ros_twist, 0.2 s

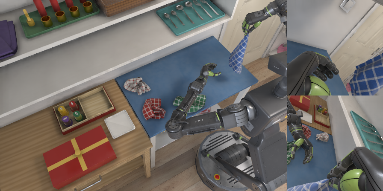R 402 -94 1253, 5 10 -99, 42 90 11, 0, tips 14 44 125, 22 52 126, 3 48 126, -12 47 122, -28 49 109. L 387 64 1032, -14 -96 -25, -99 14 0, 45, tips 15 -16 124, 21 -77 125, 4 -77 125, -12 -77 121, -28 -80 109. Base. Camera -269 856 2206, 50 -21 -84, -45 -89 -4

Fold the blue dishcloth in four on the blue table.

right_twist: {linear: {x: -0.004, y: -0.002, z: 0.000}, angular: {x: 0.00, y: 0.00, z: 0.02}}
right_gripper: {position: 0.000}
right_thumb: {thumb_x: 0.000, thumb_y: 0.000, thumb_z: 0.000}
right_index: {index_x: 0.000, index_y: 0.000, index_z: 0.000}
right_middle: {middle_x: 0.000, middle_y: 0.000, middle_z: 0.000}
right_ring: {ring_x: 0.000, ring_y: 0.000, ring_z: 0.000}
right_little: {little_x: 0.000, little_y: 0.000, little_z: 0.000}
left_twist: {linear: {x: -0.002, y: 0.001, z: 0.001}, angular: {x: 0.00, y: 0.00, z: 0.00}}
left_gripper: {position: 0.045}
left_thumb: {thumb_x: 0.000, thumb_y: 0.000, thumb_z: 0.000}
left_index: {index_x: 0.000, index_y: 0.000, index_z: 0.000}
left_middle: {middle_x: 0.000, middle_y: 0.000, middle_z: 0.000}
left_ring: {ring_x: 0.000, ring_y: 0.000, ring_z: 0.000}
left_little: {little_x: 0.000, little_y: 0.000, little_z: 0.000}
cmd_vel: {linear: {x: 0.000, y: 0.000}, angular: {z: 0.00}}
